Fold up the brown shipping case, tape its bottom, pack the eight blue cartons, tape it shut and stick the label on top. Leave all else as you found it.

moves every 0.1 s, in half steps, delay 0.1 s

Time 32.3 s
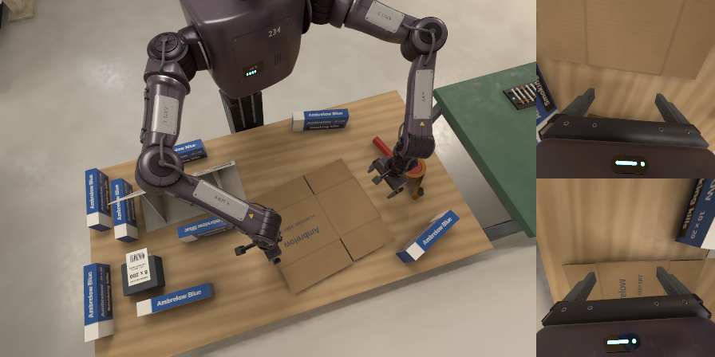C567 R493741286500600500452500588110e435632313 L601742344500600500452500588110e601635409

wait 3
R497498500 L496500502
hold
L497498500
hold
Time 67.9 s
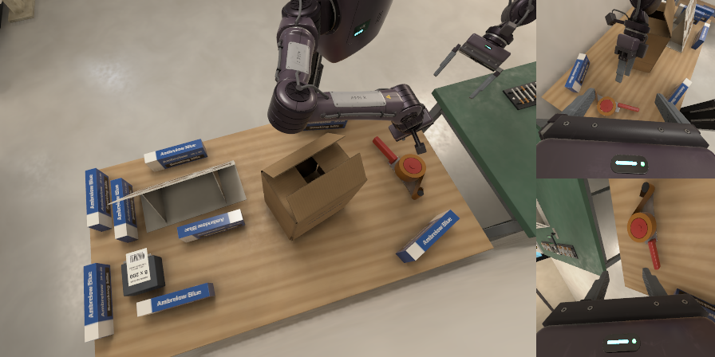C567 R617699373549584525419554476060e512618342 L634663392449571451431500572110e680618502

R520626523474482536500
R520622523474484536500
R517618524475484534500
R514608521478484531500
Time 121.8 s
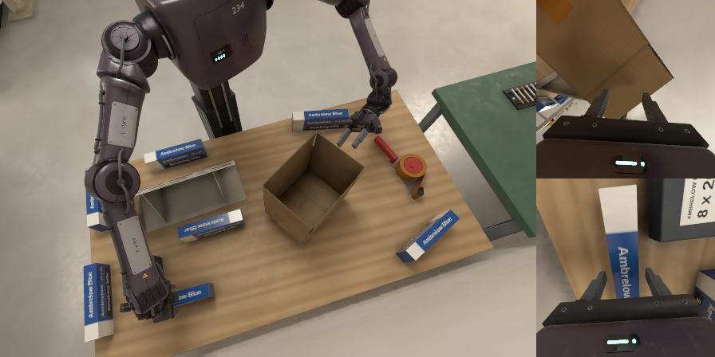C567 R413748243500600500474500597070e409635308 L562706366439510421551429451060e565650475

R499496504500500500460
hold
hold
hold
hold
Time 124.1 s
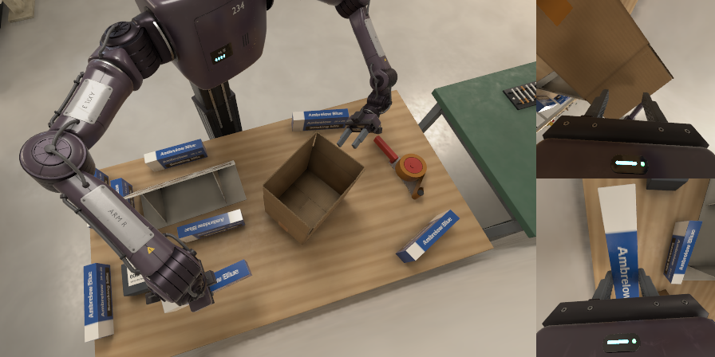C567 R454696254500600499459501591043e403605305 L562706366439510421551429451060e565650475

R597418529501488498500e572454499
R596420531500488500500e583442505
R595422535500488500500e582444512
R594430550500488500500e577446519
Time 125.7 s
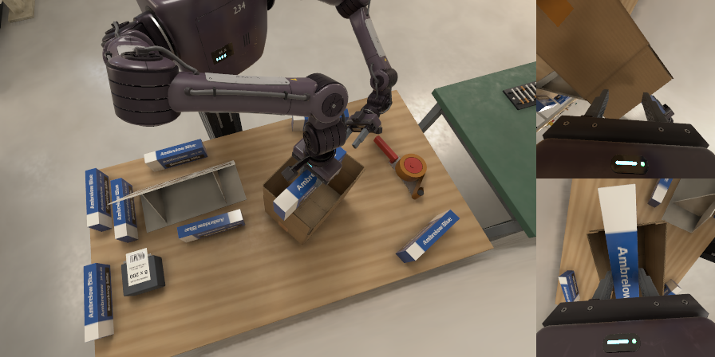C567 R526667323500600499429500571043e451577321 L562706366439510421551429451060e565650475

R527498553e538504523
R511498524501498498500e521504512
R498498506
hold
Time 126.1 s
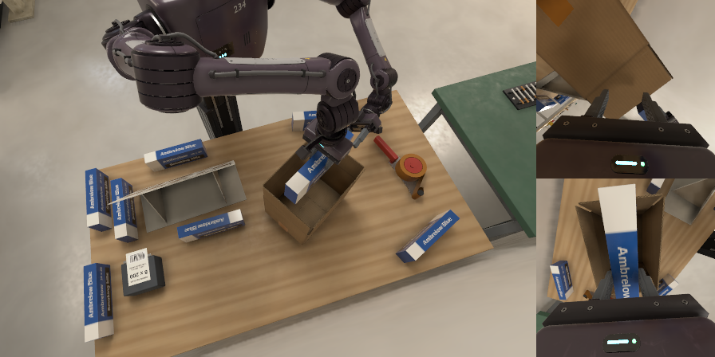C567 R531667333500600500427500568043e459577325 L562706366439510421551429451060e565650475

hold
hold
hold
R497498500
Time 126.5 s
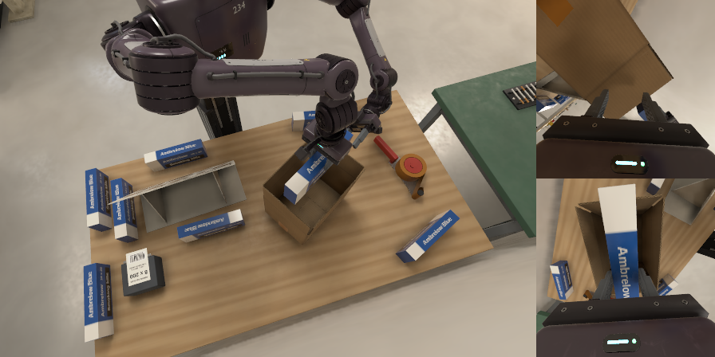C567 R531667333500600500427500568043e458577325 L562706366439510421551429451060e565650475

hold
R494498498
hold
hold
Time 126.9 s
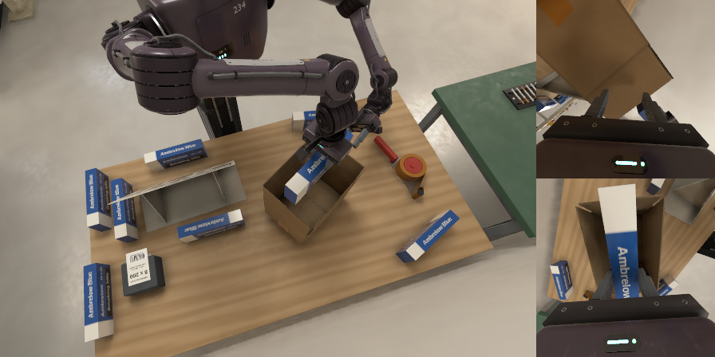C567 R531667332500600500427500568043e458577325 L562706366439510421551429451060e565650475

hold
R497526500
R498558499
R499584494
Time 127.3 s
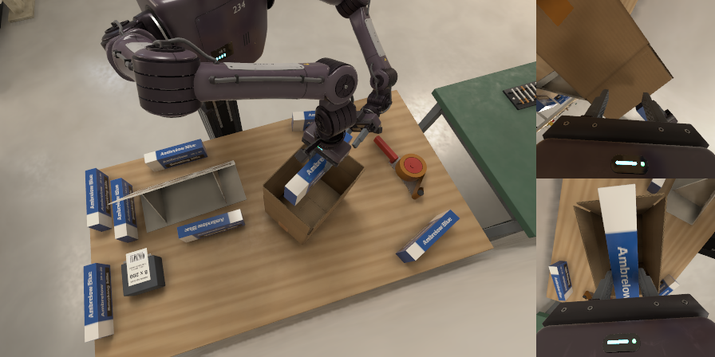C567 R531672332500600500427500568043e459578325 L562706366439510421551429451060e565650475

R502596494
R501602496e530558498
R500602497e529558503
R498600496e527562504
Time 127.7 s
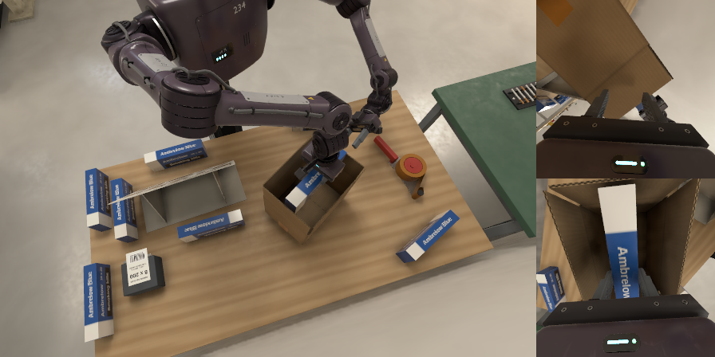C567 R532694331499600500427500568043e464590323 L562706366439510421551429451060e565650475

R500600497e528566507
R502600494498500496500e527566511
R503598493495500493500
R506590489489500488500
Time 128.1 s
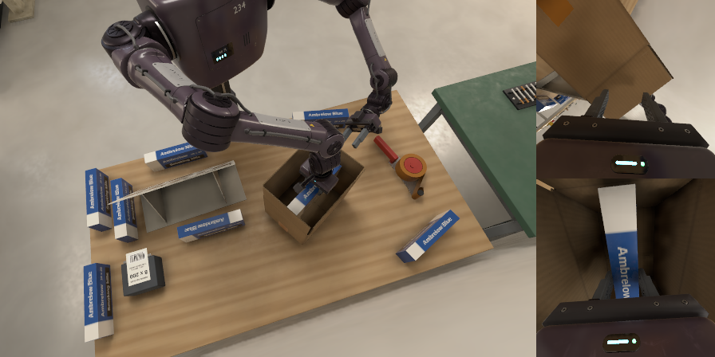C567 R533717330501600499427501568043e469604324 L562706366439510421551429451060e565650476

R509580489485500483500
R509574489484500482500e496572499
R507566488484500482500e490578497
R506552489487500487500e490566502
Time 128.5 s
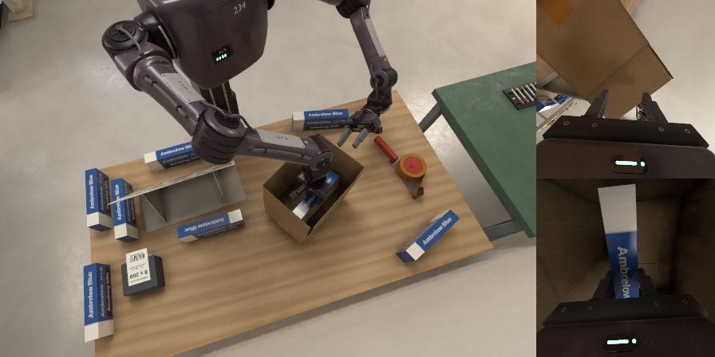C567 R536735327512599488428517568043e470618324 L562706366439510421551429451060e565650476

R505536491492500491500e493552505
R506528492495500493500e492544507
R504526495497500495513e492540507
R500514497e498524506
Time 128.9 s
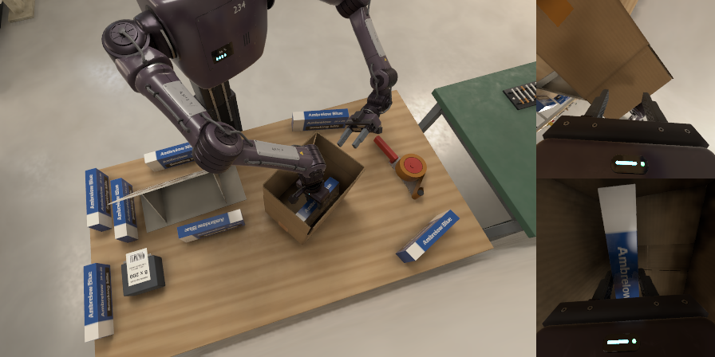C567 R538744325518597483429525566043e467630324 L562706366439510421551429451060e565650475

hold
hold
hold
hold
hold
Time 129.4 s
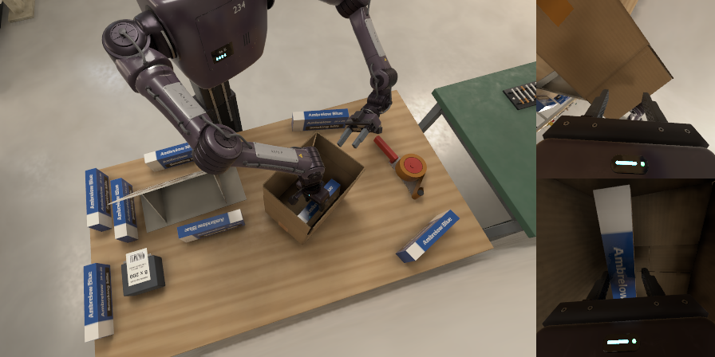C567 R538745325519597482430526566056e466632325 L562706366439510421551429451060e565650475

hold
hold
hold
R496498499
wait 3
R493474502502500501500
R489448507503500505500
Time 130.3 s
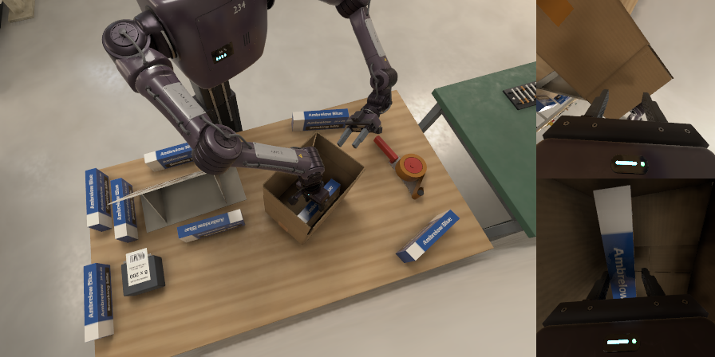C567 R538745325519597482430526566056e466632324 L562706366439510421551429451060e565650475

R486426512511500512500
R481414518519500521500
R478400518521500522500
R478392518519500521500e510440498
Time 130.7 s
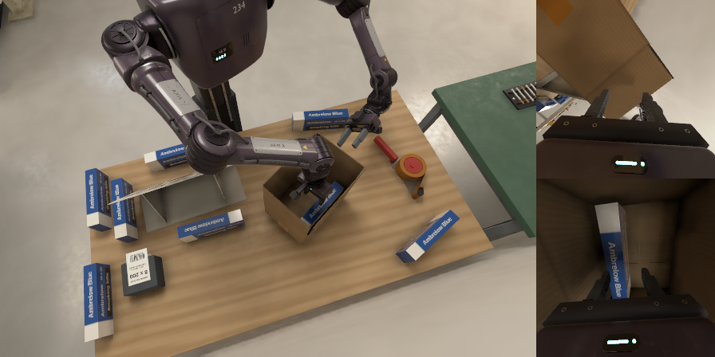C567 R535728328508599492428512568056e465624321 L562706366439510421551429451060e565650475

R482382513512500514500
R484374513505500507514e494420495
R475372508503502503500e481406492
R460382501502504501500e466404491
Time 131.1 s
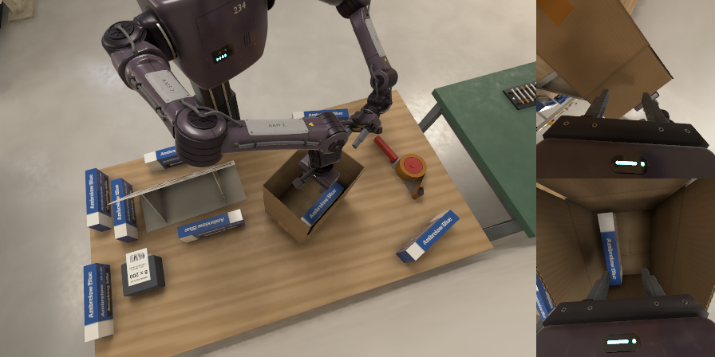C567 R532702331501600499427501569056e463608319 L562706366439510421551429451060e565650476

R428416488502510501500e439426477
R394454476502514501500e410456461
R376482469502518501500e394482456
R371496466502518501500e389496462
